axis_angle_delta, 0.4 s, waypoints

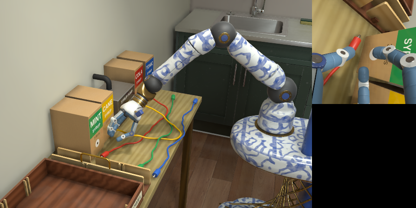R 660 292 83, 42 65 -63, 90 -19 40, 32, tips 0 -24 147, 20 12 146, -21 11 147. Camera 213 1365 838, 23 -85 -47, -96 -27 2

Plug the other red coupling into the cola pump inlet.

position: 2.3 3.6 -5.2; rotation: 0.77 -0.37 -0.52 5.6; gripper: 3.1; thumb: 0.0 0.1 0.0; index: 0.0 0.0 0.0; middle: 0.0 0.0 0.0
